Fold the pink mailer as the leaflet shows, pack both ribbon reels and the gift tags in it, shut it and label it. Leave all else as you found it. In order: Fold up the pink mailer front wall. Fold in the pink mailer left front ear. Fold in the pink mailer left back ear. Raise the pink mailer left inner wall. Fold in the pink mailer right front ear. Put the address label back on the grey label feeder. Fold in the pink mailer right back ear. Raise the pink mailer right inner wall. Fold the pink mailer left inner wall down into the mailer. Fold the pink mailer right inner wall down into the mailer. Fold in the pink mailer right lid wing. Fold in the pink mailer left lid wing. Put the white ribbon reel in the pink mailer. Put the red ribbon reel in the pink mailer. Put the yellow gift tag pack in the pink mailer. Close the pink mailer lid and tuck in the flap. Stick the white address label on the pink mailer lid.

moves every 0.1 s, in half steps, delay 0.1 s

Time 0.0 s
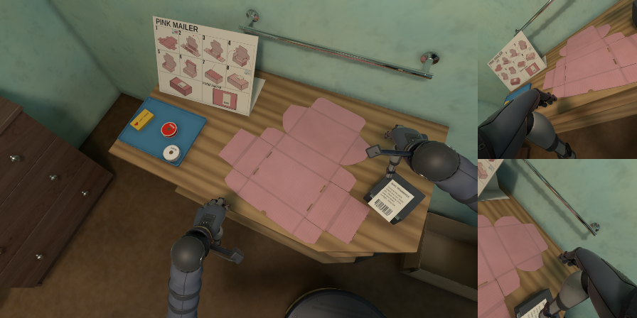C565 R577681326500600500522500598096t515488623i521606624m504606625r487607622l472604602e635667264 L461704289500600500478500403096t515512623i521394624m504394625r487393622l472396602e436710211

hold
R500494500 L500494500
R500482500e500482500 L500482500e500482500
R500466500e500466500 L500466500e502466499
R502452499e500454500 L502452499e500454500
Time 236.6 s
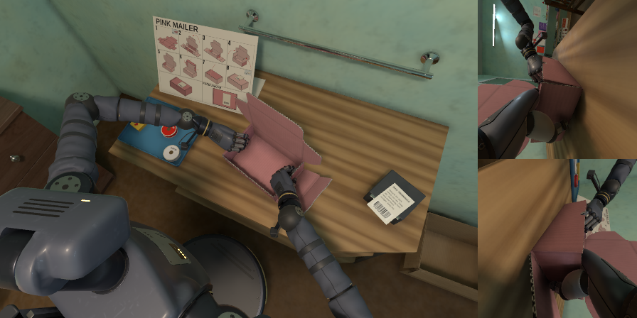C565 R515731332552568552430499571000t514537625i520550625m504552624r487550622l473551609e543687220 L473729369562573529442517580004t523462623i521442624m503443625r487442621l472440609e361661372

Lt490476488l501501500
hold
hold
L508502501513500494500t489480491i500507498
L515500504518494497500t487486494i500504499m501506497r501501500
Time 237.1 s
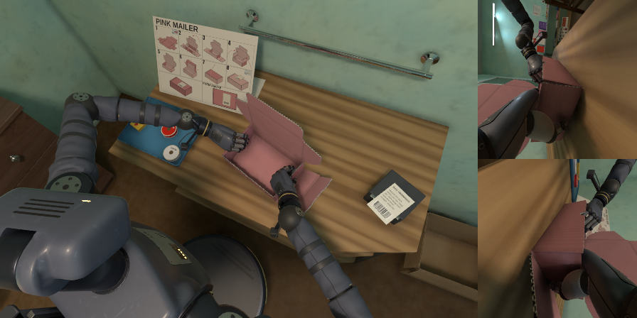C565 R515731332552568552430499571000t514537625i520551625m504552624r488551622l473551609e543687220 L473729369561573530441516579004t521461623i521442624m503443625r487441621l473439609e362660373

L517498507515496494500t491490496i500503499m501505497
L519500509t495494498i500503499
L513504508t499496499i500501500m500505498l499501500
R503510500 L510506510t500497499i499500500
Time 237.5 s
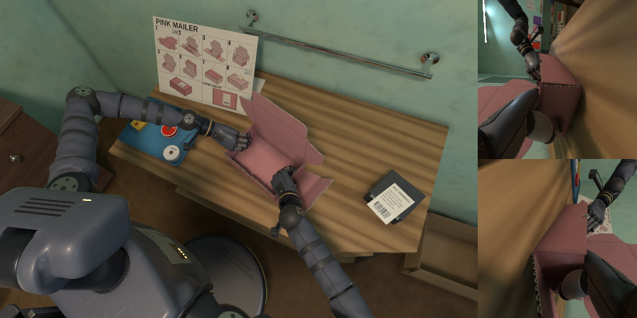C565 R516732332552569551431500572000t514537625i520551625m504552624r488550622l473551609e543687221 L475729371560572535439512579006t512462623i521441624m504441625r488440621l474439609e364658374

L506510508t500497499m500504498
L503512508508498494500t500496499i500501500m500506498r500501499l499501500
Rr500499500 Lt499497499m500505498
hold
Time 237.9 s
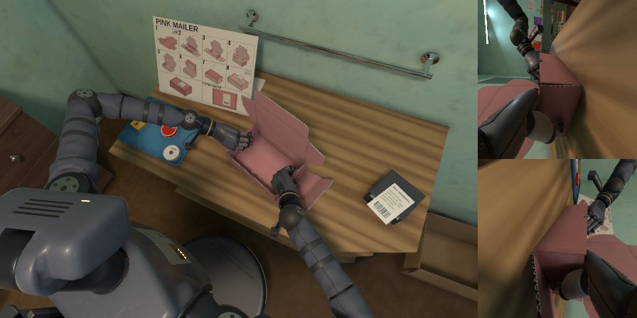C565 R516732332552569550431500572000t514537625i520551625m504552624r488550622l473551609e543687221 L476729371561571536440512579006t514462623i521440625m504441625r488440621l473439610e364659374

Lt499498500l499502499
Lr500501500
L502514506t500496499
L502524506t501490496i500504498m501507497l499501500
Rr500498499 L502534506t502487495i500505498r500502499
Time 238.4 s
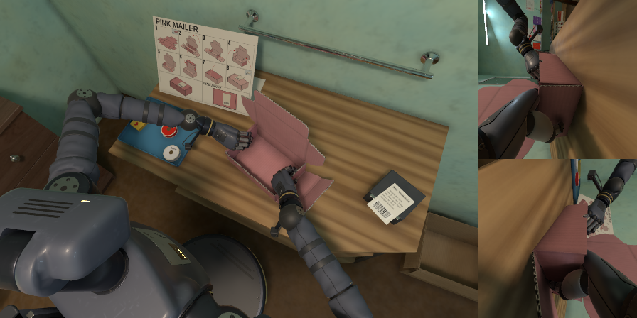C565 R516732332552569550431500572000t514538625i520551625m504552624r488551622l473551609e543687221 L476729371561571536440512579006t514462623i521441625m504442625r488440621l472439609e364660374

L502542506t503487495i499506498m500506498l500502500
L502548506m500506498r499501500
hold
L502548506r500501500
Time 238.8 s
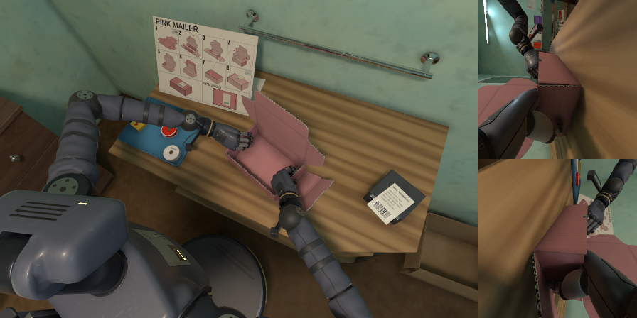C565 R516732331552569550431500572000t514538625i520551625m504552624r487551622l473551609e543687221 L476730371560571536439512578005t513461623i520441624m504441625r487440621l472439610e365660374

L502548506
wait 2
R503508505t500506498i500497499 Lt505480492i500510497m501508497r500503499l501503499
R505506504t500499500i500499500r500499500 Lt506475489i500512495m501510496
R504504502t500499500i500502500m500502500r500502500l500502500 Li500512495
R502500503t500498500i500503500m500503500r500503500l500503500 L501546504t504481492i500509496m500507497l500502500
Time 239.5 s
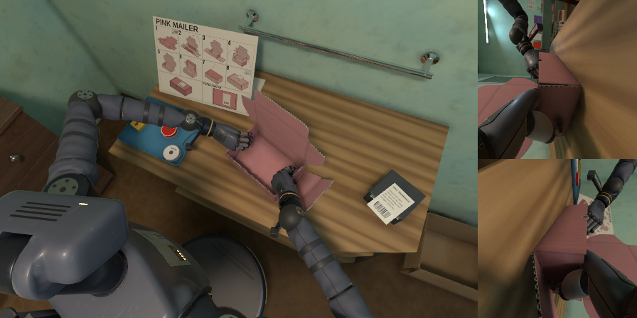C565 R516732331552569550431500572001t514536625i520552625m504552624r487551622l473551609e543687221 L476730371560571536439512578004t512461623i521442624m504442625r487440621l472439609e365660374

R498492501t500497499i500506500m500505500r500505500l500505500 L501534502t501494498i500503499m500502499r500501500l500501500
R496478498t501493499i500510500m500508500r501507499l499510500 L500520500t500501500i499499500m500499500r500499500l500499500
R491458494t501486500i500517500m500515501r500518500l498517501 L502512499t500502500i499498500m500498500r500498500l500498500
R488436489t501483500i500516500m500519501r500519500l500518501 L502504499t500503500i500497500m500497500r500496500l500497500
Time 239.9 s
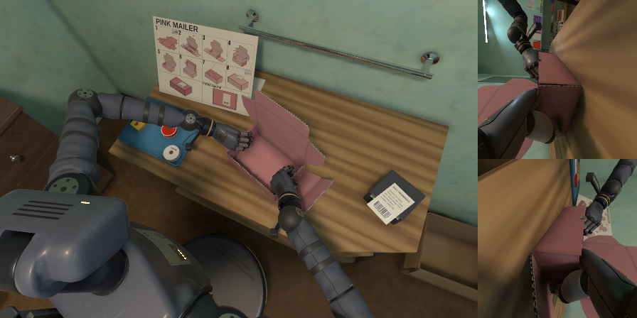C565 R515729330552569550431500572015t514530624i520560625m504560624r488558621l472560609e544686220 L476730371560572536439512578007t512462623i521440625m504440626r487439622l472438610e365659374

R482418478501500504500t500488500i500514500l500514500 L499500498t500504500i500496500m500496500r500495500l500496500
R482406467500502510500m500508500r500509500l501510499 L497494495t501514501i500488501m500488500r500491500l500488500
R491406452501504519500t500498500i501504500 L491476487t502522502i500480501m500485500r500485500l500484500
R506416439502504528500 L483452480t502527501i500475500m500481500r500479500l498477499
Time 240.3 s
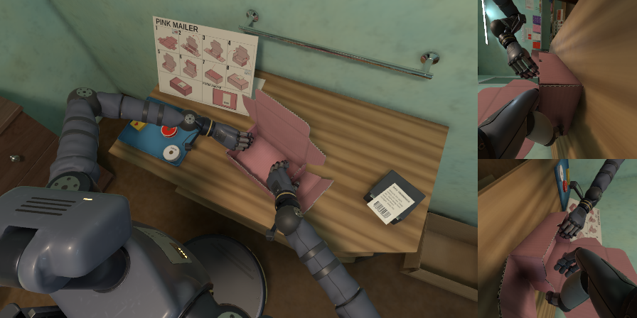C565 R511711325549571550431496572046t515516624i520577625m504577625r487577622l472579609e548677215 L476728371561570537439511579026t513472624i521431625m504431626r487431622l472429610e363657374

R529436423503504532500 L478430479t501524500i500479500m500479500r500482501l500481498
R546456416501504533500 L480420475498500501500t501515500m500483500r500484500
R556478419501504529500 L497430471492498510500l501495498
R560492429501504526500 L514446468487494519500
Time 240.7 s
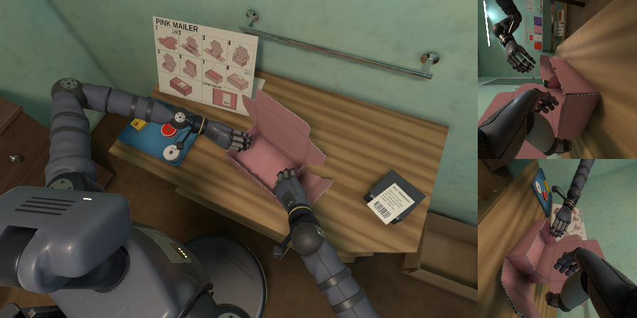C565 R517698309534580550436480574047t515516624i521578625m504578625r487578622l472580609e547659191 L472713366561570537439511578078t515499624i521406625m504407626r487408622l472407608e361640374

R561504440500506524500 L524462471483492524500t500501500
R555512457500506522500 L528480473483492524500
R548518467501504519500 L531492474484494523500
R546520468501502516500 L531498474486494522500
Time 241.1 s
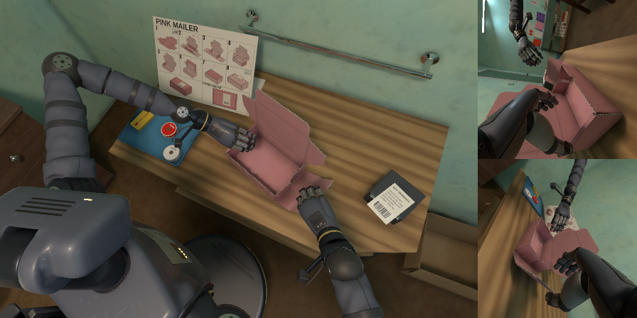C565 R529699297522584550443470576047t515516624i521578625m504578625r487578622l472580609e541649178 L476707359547583531433510574080t515501625i521406625m504405626r487405622l472405607e378620373

R547534477501504519500 L533510474486492525500
R546558492502504523500 L536530478480490531500
R542578507502504523500 L533550482477490533500e590506493
R524584520501502516500 L523572494481492528500e568538504
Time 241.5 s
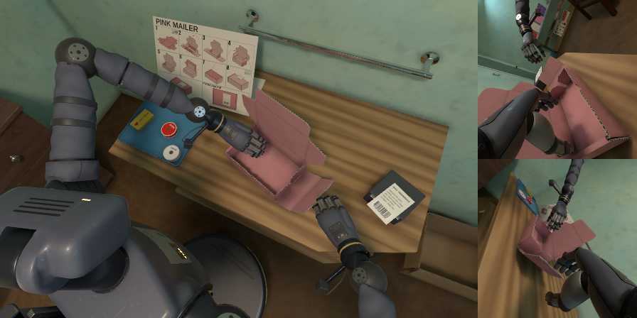C565 R538709293510586550450461577047t515516624i521578625m504578625r487578622l472580609e541651179 L483711354527594522427505569080t515501625i521406625m504405626r487405622l472405607e397615371

R504572527 L509582503487494519500e550554509
R494540516 L502580503
L500570500498498501500
R499500498500500500500 L499552498
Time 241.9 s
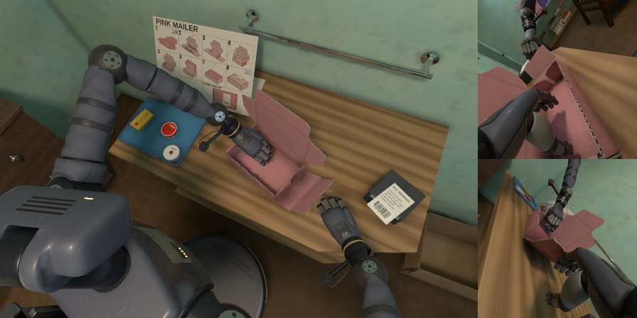C565 R540721297507586551453458577047t515516624i521578625m504578625r487578622l472580609e543657183 L485728354515598514425502566080t515501625i521406625m504405626r487405622l472405607e405627373

L499538498
L500530500
L497532502
L497534502t501497500i501499500
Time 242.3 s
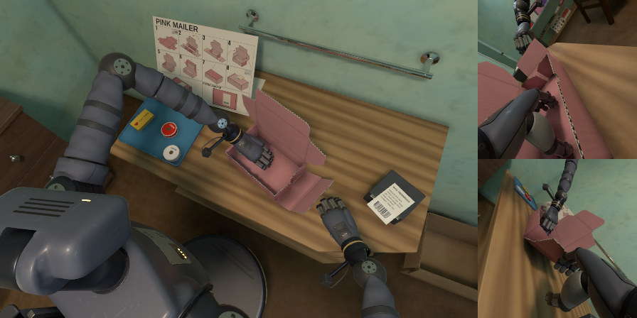C565 R539720297507586551452458577047t515516624i521578625m504578625r487578622l472580609e543657183 L485733353515598515424502565082t514503624i520407625m504405626r487405622l472405607e406630373

hold
Li502498500
Lt503495501i503498500
hold
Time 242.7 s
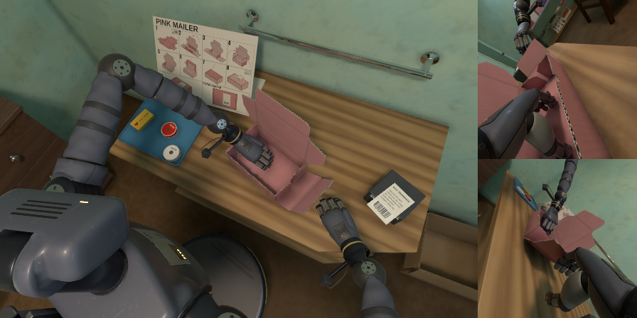C565 R539721297507586551452458577047t515516624i521578625m504578625r487578622l472580609e543658183 L485733353516598515424502565082t514503624i520407625m504405626r487405622l472405607e406630373

Lt503495501
R503500505 Li503498501
R503498505 Lt503494502
hold
Lt503493502i503497500
Lt502495501i502498500
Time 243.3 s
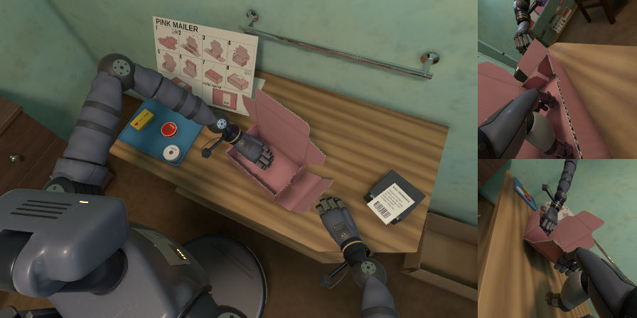C565 R539720297507586551452458577047t515516624i521578625m504578625r487578622l472580609e543657183 L485733353516598515424502565082t514502625i521407626m504405626r487405622l472405607e406630373

Lt501492501i501501500m500501500
R494496516504500499500 L497538502t501486501i500505501m500503500
R480488531509498499500 L497542502t501481501i500507501m500504500
R474482543512494499500 Lt502483501i501506501
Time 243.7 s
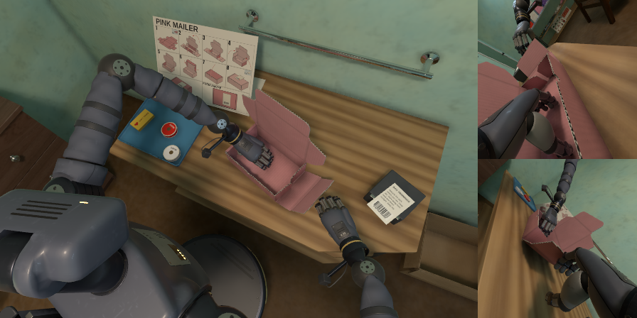C565 R537718299507584554452455575047t515516624i521578625m504578625r487578622l472580609e543659184 L485733353516598515424502565080t513502624i519407626m504408626r487405622l472405607e406630373

R480476548510488500500 L499542506t502484501
R481476553509482503500 Lt502486501i502505501
R478478556511480505500 Lt502488501i502504500m500499499
R474486560512480506500e505550543 Lt502490501i501503500
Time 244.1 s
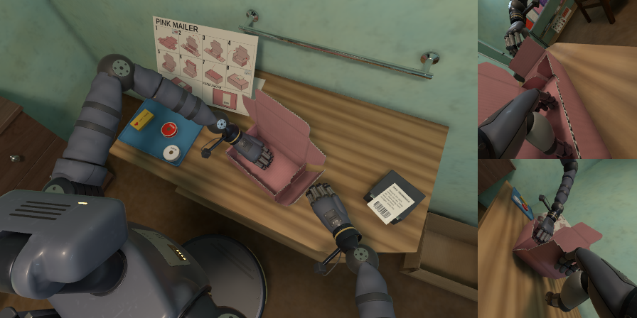C565 R531712309499579561444449565047t515516624i521578625m504577625r487578622l472580609e545664191 L485733353516598515424502565080t513502624i519407626m504409625r487405622l472405607e406631373

R472492561510480508500e502560548 Lt502491501m500498500
R470506562507482507500e503554557 Lt502493501i501502501
R469520563505484504500m500501501 Lt502494501i502501501
R472528558503484500500m500501500 Lm500499500
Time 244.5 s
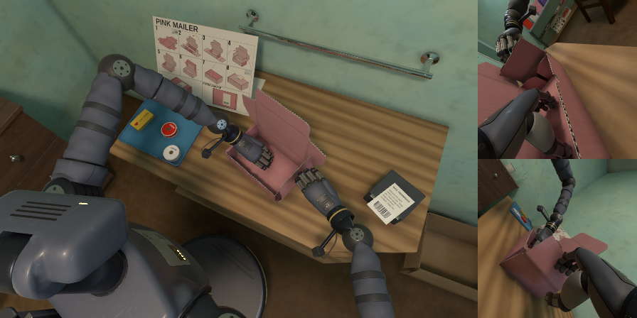C565 R523712321488575565438443554047t515516624i521577625m504578625r487578622l472580609e546675202 L485733353516598515424502565081t513503624i519407625m504407625r487405622l472405607e406631373

R480534548499486498500 Lt502495501i502500500
R481530543500488493500i500501500 Li502499500
R474524543504492488500
R473522538496494481500i500503501 Lt502495501
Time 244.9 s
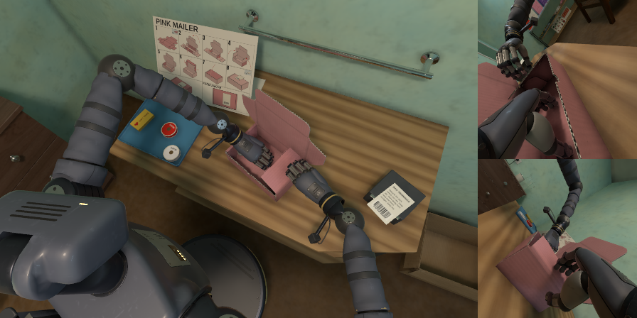C565 R517716330485574566431445546047t515515624i521577625m504578625r487578622l472580609e546681212 L485733353516598515424502565082t513504624i519408625m504407625r487405622l472405607e406631373

R481520528482500474500e527448542
R489516520478506472500e535420544 Lt502496501m500499500
R496516515481512472500i500499500
R499516513483514475500i500498500
